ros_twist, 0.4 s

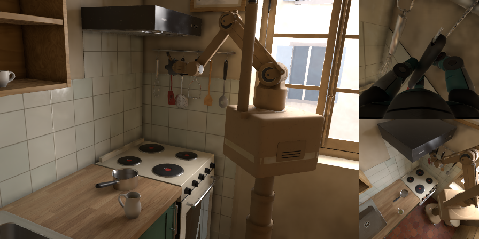R 727 323 1497, 100 3 -6, 3 -100 -2, 32, tips 0 -13 121, 29 17 121, -29 17 121. Camera -1180 927 1628, 91 -33 -24, -33 -94 4

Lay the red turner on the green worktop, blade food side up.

twist: {linear: {x: -0.023, y: 0.029, z: 0.011}, angular: {x: 0.41, y: 0.26, z: 0.09}}
gripper: {position: 0.021}
thumb: {thumb_x: 0.000, thumb_y: 0.000, thumb_z: 0.000}
index: {index_x: 0.001, index_y: 0.001, index_z: -0.004}
middle: {middle_x: 0.000, middle_y: 0.000, middle_z: -0.004}
